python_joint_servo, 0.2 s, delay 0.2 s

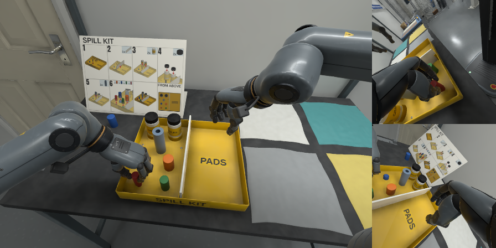R joints 94 106 -84 134 -93 53 -143, 438 -184 176, 0 0 -100, 96 29 0, 37, tips 17 20 124, 26 74 125, 6 73 124, -15 73 121. L joints 36 61 -37 133 95 -74 -37, 395 75 63, 1 2 -100, 25 97 2, 14, tips 17 -31 123, 25 -61 125, 6 -62 125, -13 -55 121. Torso joints 613. Base. Head -11 46. Camera 129 -16 519, 68 -14 -72, -20 -98 0
right.servo_j([1.633, 1.850, -1.474, 2.335, -1.623, 0.919, -2.496])
right.gripper.move(0.037)
right.move_thumb(0.017, 0.020, 0.124)
right.move_index(0.026, 0.074, 0.125)
right.move_middle(0.006, 0.073, 0.124)
right.move_ring(-0.015, 0.073, 0.121)
left.servo_j([0.632, 1.072, -0.653, 2.327, 1.665, -1.298, -0.640])
left.gripper.move(0.014)
left.move_thumb(0.017, -0.031, 0.123)
left.move_index(0.025, -0.061, 0.125)
left.move_middle(0.006, -0.062, 0.125)
left.move_ring(-0.013, -0.055, 0.121)
torso.move(0.613)
base.move(0.000, 0.000, 0.000)
head.move(-0.201, 0.798)

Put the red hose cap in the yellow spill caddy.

right.gripper.move(0.036)
left.servo_j([0.622, 1.068, -0.666, 2.322, 1.648, -1.289, -0.649])
left.gripper.move(0.000)
left.move_thumb(0.018, -0.035, 0.122)
left.move_index(0.025, -0.057, 0.124)
left.move_middle(0.006, -0.059, 0.123)
left.move_ring(-0.014, -0.055, 0.121)
